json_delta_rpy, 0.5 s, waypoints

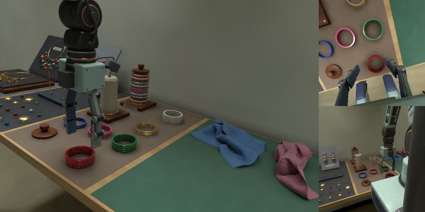R 364 -65 66, 1 0 -100, -3 -100 0, 89. Base. Camera 14 -524 355, 78 53 -34, 59 -80 9

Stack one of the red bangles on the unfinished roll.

{"arm": {"position": {"x": -17.3, "y": -15.0, "z": -8.1}, "rotation": {"roll": 0.2, "pitch": 0.5, "yaw": 0.0}}, "base": {"forward": -0.4, "left": 0.0, "turn_left": 0.0}}
